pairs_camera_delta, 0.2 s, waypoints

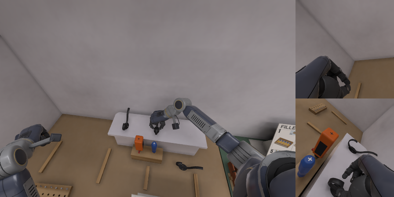R 51 174 745, 0 70 71, -99 -10 10, 14, tips 15 27 124, 15 67 126, 7 44 73, -10 40 64, -22 40 58. L -415 171 522, -13 52 84, 50 77 -40, 0, tips 14 -41 123, 18 -52 125, 7 -43 68, -10 -41 61, -21 -40 55. Base. Camera 1708, 0 -70 -71

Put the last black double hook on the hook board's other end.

R: position x=+2 y=-22 z=-20 rotation rx=+0.1 ry=+0.4 rz=+0.4 grip=+1 thumb thumb_x=+1 thumb_y=+0 thumb_z=+0 index index_x=+0 index_y=+0 index_z=+0 middle middle_x=+0 middle_y=+0 middle_z=+0 ring ring_x=+0 ring_y=+0 ring_z=+2 little little_x=+0 little_y=-1 little_z=+1 | L: position x=+6 y=-6 z=-6 rotation rx=-0.6 ry=+5.0 rz=+6.5 grip=+8 thumb thumb_x=+0 thumb_y=+14 thumb_z=+1 index index_x=-2 index_y=-15 index_z=+1 middle middle_x=+0 middle_y=+0 middle_z=+5 ring ring_x=+0 ring_y=+1 ring_z=+4 little little_x=+1 little_y=+2 little_z=+3 | base forward=+0 left=+0 turn_left=+0.0
